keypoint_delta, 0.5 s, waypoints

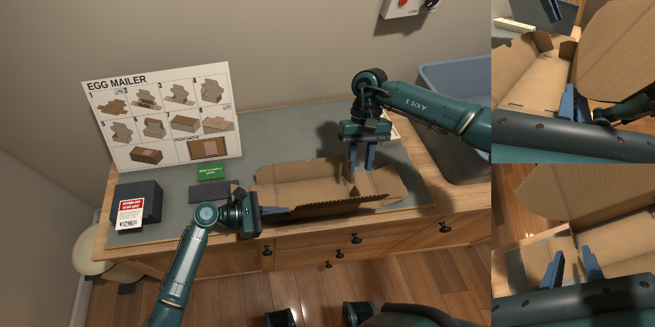R 252 584 343, 1 83 -56, -100 2 1, 30. L 50 647 243, 96 26 10, 11 -1 -99, 3. Base. Camera 718, -7 85 53, 100 8 0

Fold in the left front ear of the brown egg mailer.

R491521501510495499510493489 L500500499501500496500500505 B500500500
